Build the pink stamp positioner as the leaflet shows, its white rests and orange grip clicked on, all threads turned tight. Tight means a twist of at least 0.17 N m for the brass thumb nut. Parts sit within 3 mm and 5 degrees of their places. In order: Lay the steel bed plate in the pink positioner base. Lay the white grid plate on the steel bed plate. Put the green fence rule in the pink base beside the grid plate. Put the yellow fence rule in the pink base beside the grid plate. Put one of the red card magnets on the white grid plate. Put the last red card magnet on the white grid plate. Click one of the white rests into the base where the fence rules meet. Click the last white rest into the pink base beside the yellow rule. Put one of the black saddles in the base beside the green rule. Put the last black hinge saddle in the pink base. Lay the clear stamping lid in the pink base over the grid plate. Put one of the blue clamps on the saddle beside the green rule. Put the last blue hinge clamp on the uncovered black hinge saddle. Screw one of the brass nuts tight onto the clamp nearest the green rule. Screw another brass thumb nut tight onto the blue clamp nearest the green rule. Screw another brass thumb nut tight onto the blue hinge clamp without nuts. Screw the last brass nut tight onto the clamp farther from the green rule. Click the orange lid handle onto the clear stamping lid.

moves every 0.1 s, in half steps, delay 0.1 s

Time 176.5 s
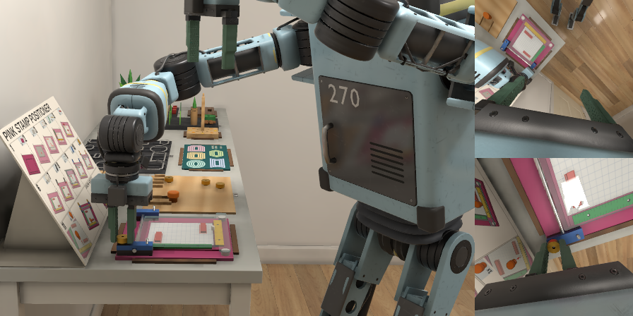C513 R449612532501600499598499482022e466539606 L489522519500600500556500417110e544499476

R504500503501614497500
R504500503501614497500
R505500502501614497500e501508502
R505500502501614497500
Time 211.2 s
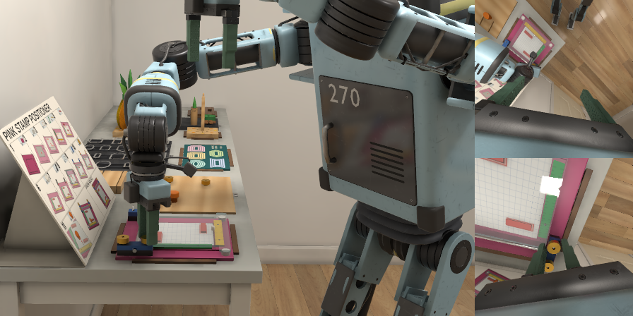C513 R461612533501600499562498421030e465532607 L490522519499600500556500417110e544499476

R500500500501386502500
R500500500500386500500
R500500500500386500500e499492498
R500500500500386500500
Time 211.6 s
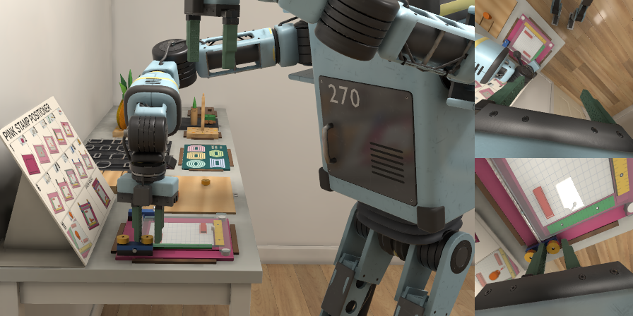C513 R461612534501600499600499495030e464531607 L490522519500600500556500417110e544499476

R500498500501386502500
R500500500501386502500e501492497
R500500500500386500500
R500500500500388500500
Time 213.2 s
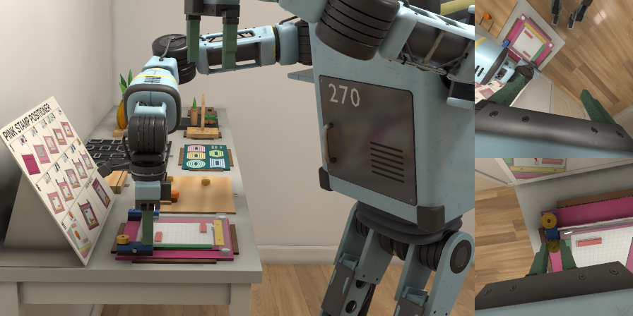C513 R461612533501600499496501600022e464528606 L490522519500600500556500417110e545499476

R499500503500612500500e501502502
R499500503499614498500
R499500503499614498500
R501500502502614499500e498504501
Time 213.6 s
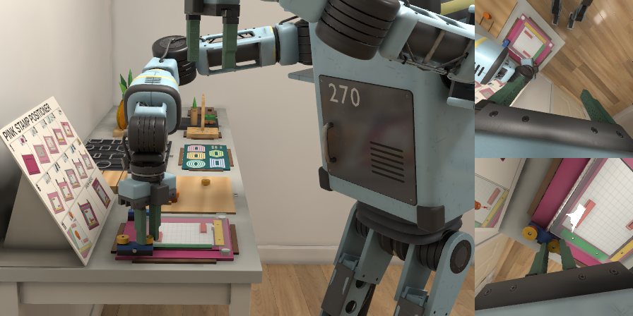C513 R461612533501600498572501569022e464529606 L490522519499600500556500417110e545499476

R502500504502614499500
R502500504499614498500e499502503
R502500504499614498500
R502500504501614497500
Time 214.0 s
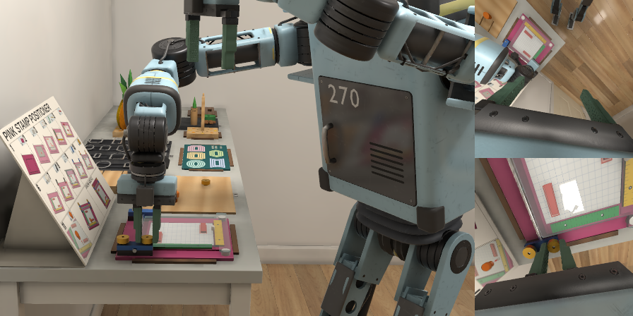C513 R461612533500600498600500491022e464530607 L489522519499600500556500417110e544499476

R502500504501614497500e501506502
R504500503501614497500
R504500503499614498500
R504500503499614498500e500506504
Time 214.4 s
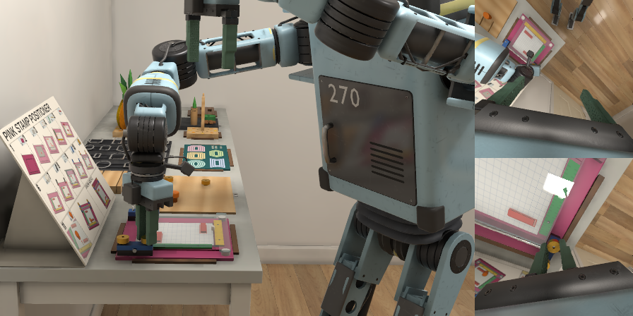C513 R461612533500600499558499419022e465532607 L489522519500600500556500417110e544499476

R505500502499612498500
R505500502499614498500
R505500502498614496500e500506504
R505500502498610496500
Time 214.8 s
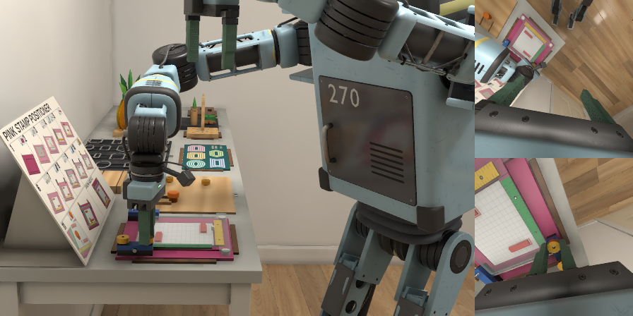C513 R460612533500600499477499403022e465534607 L489522519500600500556500417110e544499476

R504500500499602498500
R504500500499594498500
R504500500499594498500e501504502
R503500501500584500500
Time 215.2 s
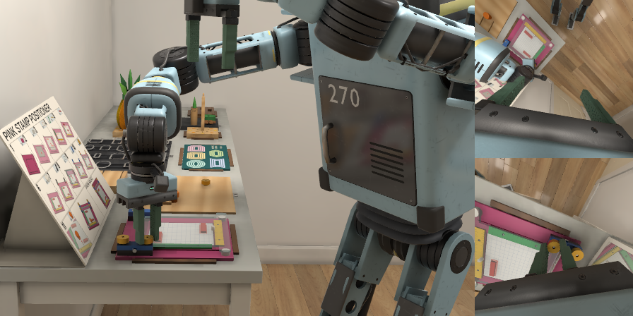C513 R461612533501600499418500443024e465535608 L489522519500600500556500417110e544499476

R503500501500552500500
R503500501
hold
R504500503502502499504
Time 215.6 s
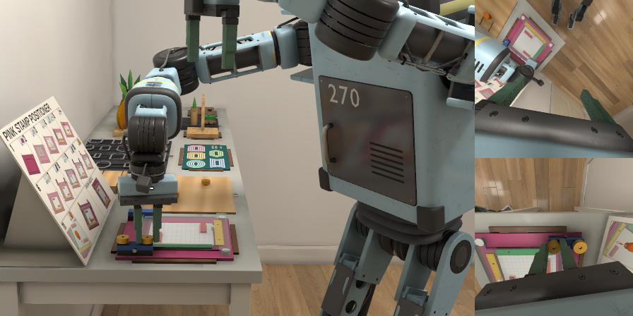C513 R461612533500600499404500471024e465536608 L489522519500600500556500417110e544499476

hold
hold
R504500503499498498510
R504500503499498498507
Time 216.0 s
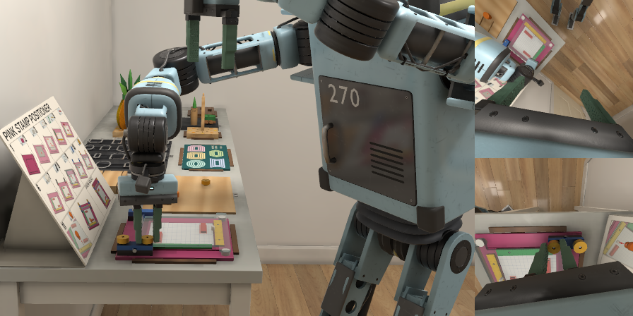C513 R461612533501600499404500472031e465536608 L489522519500600500556500417110e544499476

R498498501500500500500
R497494499
R498488501
R502478508500494500500
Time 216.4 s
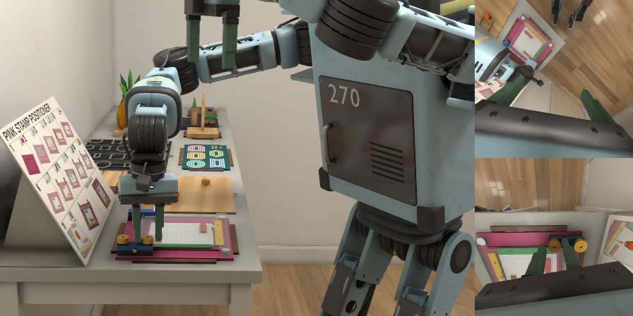C513 R461611533501600499404501472031e465536609 L489522519500600500556500417110e544499476

R504474521500488500500
R507474541500476500500
R509478563500462500500
R513486583500448500500e495478579
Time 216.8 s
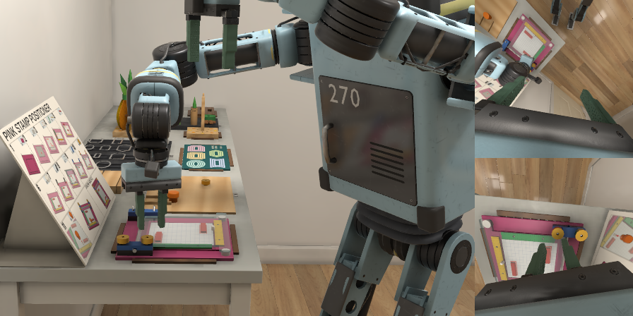C513 R462606540501600499409500459031e464533614 L490522519500600500556500417110e544499476

R516494597502440499503e501478589
R517498604502438499500e507482597
R518502605502436499500e514486598
R518504605502436499500e521486599
